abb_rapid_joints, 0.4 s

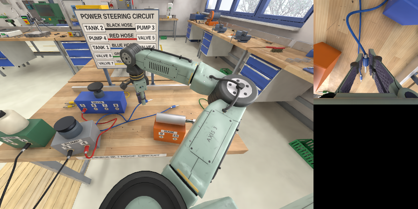R joints 64 108 -77 109 108 -99 129, 671 -68 113, 1 -8 -100, 99 15 0, 14. Torso joints 616. Base. Head -16 44. Camera 235 -23 500, 69 -20 -69, -28 -96 0
MoveAbsJ [64.4,108.5,-76.6,108.8,108.2,-98.8,128.9], vmax, fine, tool0;
g_MoveTo 14.3;
Set_torso [616.3];
Set_base [0.0,0.0,0.0];
Set_head [-16.1,44.0];

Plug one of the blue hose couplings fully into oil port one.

MoveAbsJ [53.2,112.5,-76.5,109.5,112.8,-97.8,139.1], vmax, fine, tool0;
g_MoveTo 0.0;
Set_base [0.1,0.2,0.0];
